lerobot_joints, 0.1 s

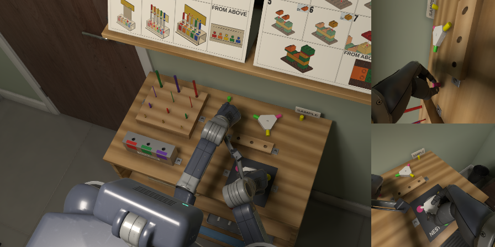R joints 36 11 -74 112 -14 -88 107, 439 -43 65, 30 53 -79, 57 -77 -30, 14, tips 16 26 124, 15 67 126, 6 43 74, -10 40 66, -22 39 60. L joints -43 34 40 69 -33 -49 -33, 633 108 26, 29 49 -82, -86 50 0, 1, tips 15 -34 125, 16 -58 126, 6 -44 68, -10 -41 60, -21 -40 55. Torso joints 610. Base. Camera -105 -265 1445, 41 30 -86, 39 -91 -14
{"right_j1.pos": 35.8, "right_j2.pos": 10.5, "right_j3.pos": -74.5, "right_j4.pos": 111.7, "right_j5.pos": -14.1, "right_j6.pos": -87.8, "right_j7.pos": 107.5, "right_grip.pos": 14, "right_thumb_x.pos": 15.5, "right_thumb_y.pos": 26.5, "right_thumb_z.pos": 124.4, "right_index_x.pos": 15.0, "right_index_y.pos": 67.1, "right_index_z.pos": 125.5, "right_middle_x.pos": 6.1, "right_middle_y.pos": 43.5, "right_middle_z.pos": 74.3, "right_ring_x.pos": -9.9, "right_ring_y.pos": 40.3, "right_ring_z.pos": 66.3, "right_little_x.pos": -21.6, "right_little_y.pos": 39.0, "right_little_z.pos": 59.9, "left_j1.pos": -42.5, "left_j2.pos": 34.2, "left_j3.pos": 40.2, "left_j4.pos": 69.3, "left_j5.pos": -33.2, "left_j6.pos": -48.6, "left_j7.pos": -33.1, "left_grip.pos": 1, "left_thumb_x.pos": 15.0, "left_thumb_y.pos": -34.5, "left_thumb_z.pos": 124.6, "left_index_x.pos": 15.6, "left_index_y.pos": -58.1, "left_index_z.pos": 126.4, "left_middle_x.pos": 6.3, "left_middle_y.pos": -43.7, "left_middle_z.pos": 67.8, "left_ring_x.pos": -9.5, "left_ring_y.pos": -40.9, "left_ring_z.pos": 60.0, "left_little_x.pos": -21.5, "left_little_y.pos": -39.8, "left_little_z.pos": 54.7, "t1.pos": 610.0, "forward.pos": 0.0, "left.pos": 0.0, "turn_left.pos": 0.0}

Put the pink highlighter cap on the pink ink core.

{"right_j1.pos": 35.2, "right_j2.pos": 10.8, "right_j3.pos": -74.3, "right_j4.pos": 110.1, "right_j5.pos": -12.6, "right_j6.pos": -87.1, "right_j7.pos": 108.0, "right_grip.pos": 20, "right_thumb_x.pos": 15.4, "right_thumb_y.pos": 25.8, "right_thumb_z.pos": 123.6, "right_index_x.pos": 12.2, "right_index_y.pos": 76.9, "right_index_z.pos": 126.6, "right_middle_x.pos": 5.7, "right_middle_y.pos": 43.5, "right_middle_z.pos": 73.8, "right_ring_x.pos": -10.0, "right_ring_y.pos": 40.4, "right_ring_z.pos": 66.7, "right_little_x.pos": -21.2, "right_little_y.pos": 39.7, "right_little_z.pos": 59.7, "left_j1.pos": -41.9, "left_j2.pos": 36.1, "left_j3.pos": 41.9, "left_j4.pos": 72.1, "left_j5.pos": -27.0, "left_j6.pos": -54.5, "left_j7.pos": -37.4, "left_grip.pos": 0, "left_thumb_x.pos": 15.1, "left_thumb_y.pos": -41.6, "left_thumb_z.pos": 122.9, "left_index_x.pos": 16.8, "left_index_y.pos": -51.3, "left_index_z.pos": 123.9, "left_middle_x.pos": 6.3, "left_middle_y.pos": -43.7, "left_middle_z.pos": 66.7, "left_ring_x.pos": -9.6, "left_ring_y.pos": -41.5, "left_ring_z.pos": 59.3, "left_little_x.pos": -21.2, "left_little_y.pos": -39.7, "left_little_z.pos": 54.6, "t1.pos": 608.8, "forward.pos": -0.1, "left.pos": 0.1, "turn_left.pos": 0.0}
